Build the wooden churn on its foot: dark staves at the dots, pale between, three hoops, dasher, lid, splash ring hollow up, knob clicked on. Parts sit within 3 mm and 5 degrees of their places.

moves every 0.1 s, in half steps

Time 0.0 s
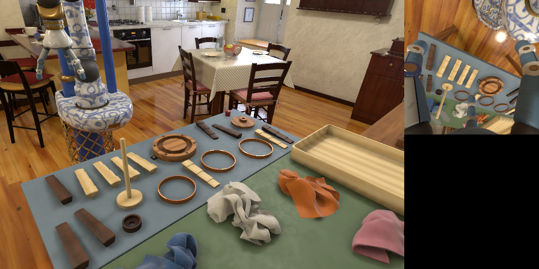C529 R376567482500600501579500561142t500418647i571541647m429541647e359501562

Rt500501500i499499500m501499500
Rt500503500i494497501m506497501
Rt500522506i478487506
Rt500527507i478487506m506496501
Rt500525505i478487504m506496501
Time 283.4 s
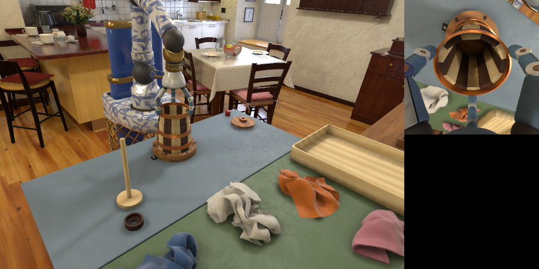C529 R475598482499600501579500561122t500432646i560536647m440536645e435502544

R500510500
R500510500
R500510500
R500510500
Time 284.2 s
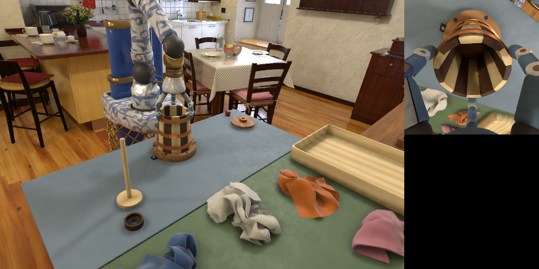C529 R475603482499600501579500561122t500432646i560536647m440536645e434502541

R500510500
R500510500
R500508500
R500504500
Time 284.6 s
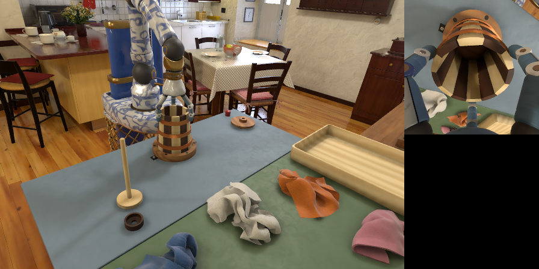C529 R475605482499600501579500561122t500432646i560536647m440537645e434502539

R500498500
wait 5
Rt500501501i498498500m502497501
R500500500t500500501i499499500m501499501
Rt500501500i500500501m501500500
Rt500501500i500501500m500501500
Rt500499500i501501501m499501500
Rt500498500i501501500m498501500
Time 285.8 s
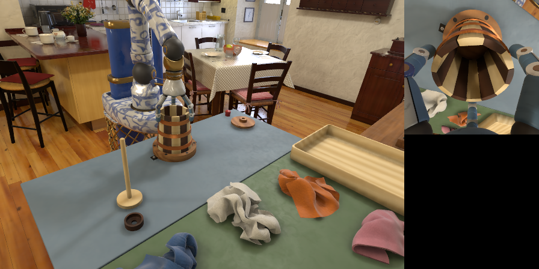C529 R475605482499600501579500561128t500429646i562537647m438538645e434502539

Rt500497500i503501500m497501500
Rt500494501i505502500m494502501
Ri503501500m496501501
Rm498500501
hold
R500488500m501499501
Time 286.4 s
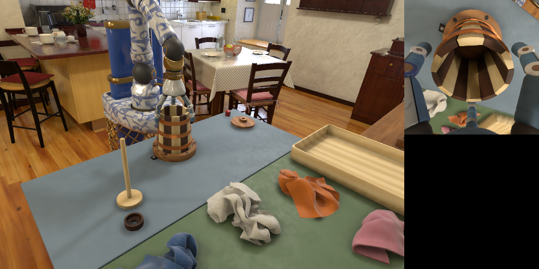C529 R475605482499600501579500561137t500423647i566539647m433539646e434502539

R500468500
R499458502
R499460502m500499500
R500474500
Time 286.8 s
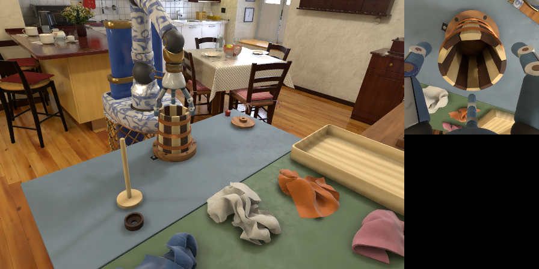C529 R475599482500600500579500561137t500423647i566538647m434539647e436502545

hold
hold
R500498496
R493494478t500506500i495497500m505497500
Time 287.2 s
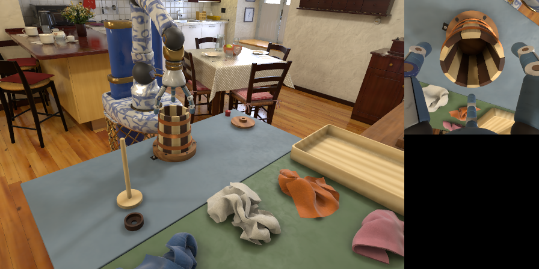C529 R475597482499600501579500561137t500423647i566538647m434538647e436501545

R486490458t500512500i490494500m510494500
R480486435i490494500m510494500
R475482418t500508500i491494500m510495500
R472482408t500505500i490494500m510494500
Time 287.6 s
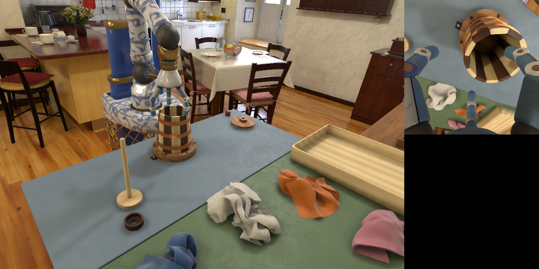C529 R472594471500600501579500561115t500435647i556533647m443533647e431504534

R471480406t500504500i490494500m510494500
R471480406t500505500i490494500m510494500
R469480405497498501500t500507500i490494500m510494500
R469480405t500508500i490494500m510494500
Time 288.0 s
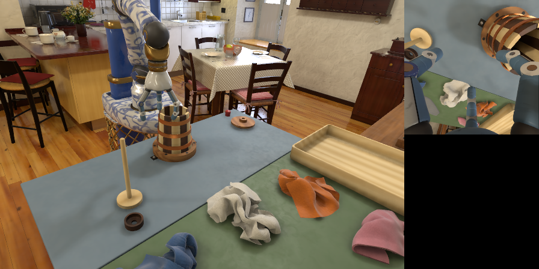C529 R465589448499600501579500561090t500442647i544525647m456525647e427510518

R471480406t500509500i490494500m510494500
R471480406t500509500i490494500m510494500
R473480407498500499500t500508500i490494500m510494500
R472480410t500511500i495497500m505497500
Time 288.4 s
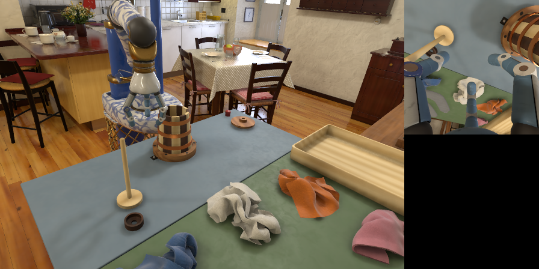C529 R459586430499600501579500562068t500451647i534519647m466519647e426520502

R474480415t500512500i496498500m505498500
R482486435t500512500i498499500
R488492457t500504499i492496498m508496498
R493494478t500514495i480489492m519489492
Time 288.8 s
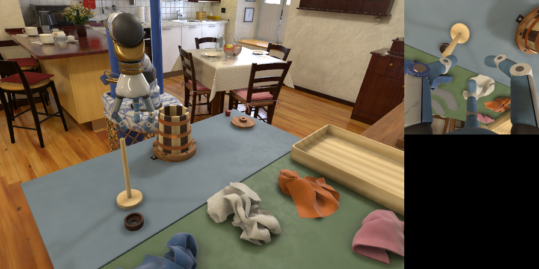C529 R454582414499600501579500562051t500465647i528516647m472517647e431533490

Rt500504499i496498499m503498499
Rt500501501i506503502m494503502
hold
Ri507504502 B500499500
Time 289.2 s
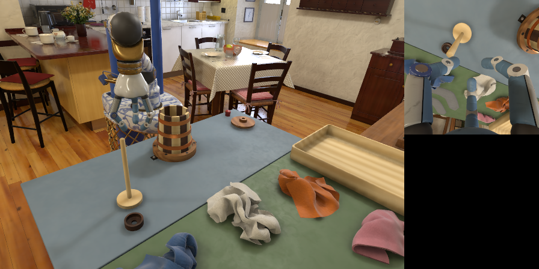C529 R454582412499600500579501562043t500469646i525514646m475515646e431533489

B500492499
B500481498
R497500497 B499473498
B499473498
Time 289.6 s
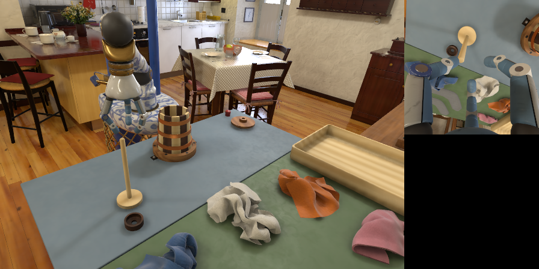C529 R448582408499600500579501561047t500468647i527516647m473516647e425533485

B499482498
hold
hold
hold
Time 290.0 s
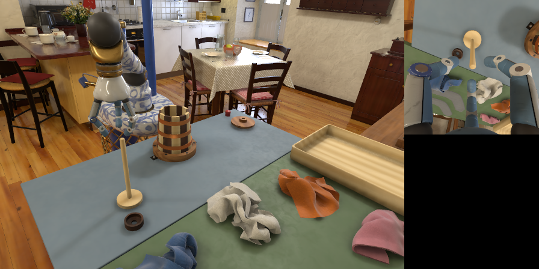C529 R444582405499600500579501561047t500468647i527516647m473516647e422533482

hold
hold
hold
R510516497
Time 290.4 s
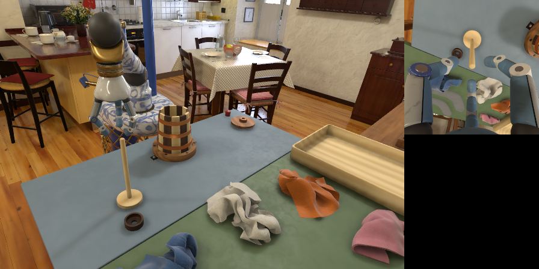C529 R444582405499600500579501561047t500468647i527516647m473516647e422533482

R517536496501500498500
R514550497
R504554500
R500546500
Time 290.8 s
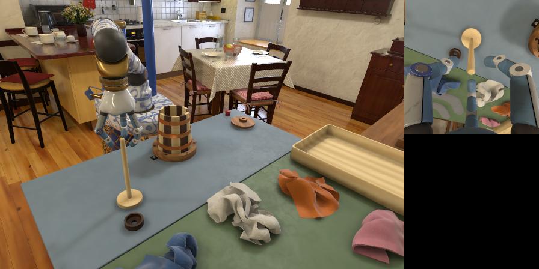C529 R446592404500600501579500561047t500468647i527516647m472516647e421534481

R500536500
R500520500
R500506500
hold
hold
